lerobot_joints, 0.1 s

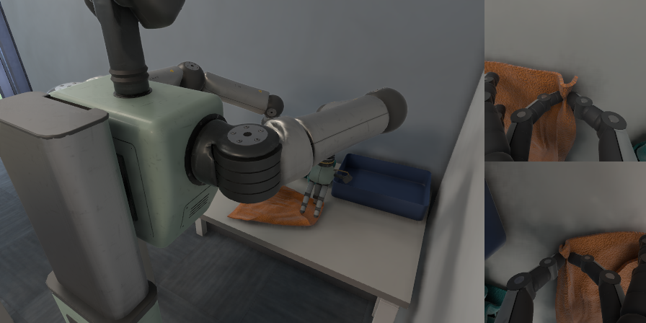R joints 95 29 -120 81 -66 11 -39, 573 -221 25, -7 0 -100, -100 -3 7, 1, tips 0 -9 145, 23 94 136, 0 10 147, -23 95 135. L joints 91 -3 -116 61 -68 17 -22, 572 -19 26, -7 0 -100, 100 2 -7, 1, tips 0 10 144, 23 -88 140, 0 -9 147, -23 -88 140. Torso joints 680. Base. Camera -317 -473 726, 72 46 -52, 53 -85 -1
{"right_j1.pos": 94.9, "right_j2.pos": 29.2, "right_j3.pos": -119.5, "right_j4.pos": 81.4, "right_j5.pos": -66.0, "right_j6.pos": 11.0, "right_j7.pos": -39.1, "right_grip.pos": 1, "right_thumb_x.pos": 0.0, "right_thumb_y.pos": -8.9, "right_thumb_z.pos": 145.4, "right_index_x.pos": 23.0, "right_index_y.pos": 94.5, "right_index_z.pos": 135.8, "right_middle_x.pos": 0.0, "right_middle_y.pos": 10.3, "right_middle_z.pos": 147.0, "right_ring_x.pos": -23.0, "right_ring_y.pos": 95.4, "right_ring_z.pos": 135.4, "left_j1.pos": 90.9, "left_j2.pos": -3.2, "left_j3.pos": -116.3, "left_j4.pos": 61.2, "left_j5.pos": -68.5, "left_j6.pos": 16.6, "left_j7.pos": -22.4, "left_grip.pos": 1, "left_thumb_x.pos": 0.0, "left_thumb_y.pos": 10.2, "left_thumb_z.pos": 144.4, "left_index_x.pos": 23.0, "left_index_y.pos": -87.8, "left_index_z.pos": 139.7, "left_middle_x.pos": 0.0, "left_middle_y.pos": -8.7, "left_middle_z.pos": 146.7, "left_ring_x.pos": -23.0, "left_ring_y.pos": -87.8, "left_ring_z.pos": 139.7, "t1.pos": 680.1, "forward.pos": 0.0, "left.pos": 0.0, "turn_left.pos": 0.0}

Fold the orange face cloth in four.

{"right_j1.pos": 98.8, "right_j2.pos": 33.2, "right_j3.pos": -117.7, "right_j4.pos": 90.0, "right_j5.pos": -68.4, "right_j6.pos": 9.1, "right_j7.pos": -34.8, "right_grip.pos": 0, "right_thumb_x.pos": 0.0, "right_thumb_y.pos": 8.2, "right_thumb_z.pos": 136.9, "right_index_x.pos": 23.0, "right_index_y.pos": 87.5, "right_index_z.pos": 139.8, "right_middle_x.pos": 0.0, "right_middle_y.pos": -16.0, "right_middle_z.pos": 133.5, "right_ring_x.pos": -23.0, "right_ring_y.pos": 88.4, "right_ring_z.pos": 140.3, "left_j1.pos": 95.3, "left_j2.pos": 0.4, "left_j3.pos": -113.9, "left_j4.pos": 72.0, "left_j5.pos": -69.4, "left_j6.pos": 14.4, "left_j7.pos": -16.8, "left_grip.pos": 0, "left_thumb_x.pos": 0.0, "left_thumb_y.pos": -5.1, "left_thumb_z.pos": 136.9, "left_index_x.pos": 23.0, "left_index_y.pos": -80.8, "left_index_z.pos": 143.7, "left_middle_x.pos": 0.0, "left_middle_y.pos": 17.0, "left_middle_z.pos": 133.1, "left_ring_x.pos": -23.0, "left_ring_y.pos": -80.8, "left_ring_z.pos": 143.7, "t1.pos": 681.2, "forward.pos": 0.1, "left.pos": 0.1, "turn_left.pos": 0.0}
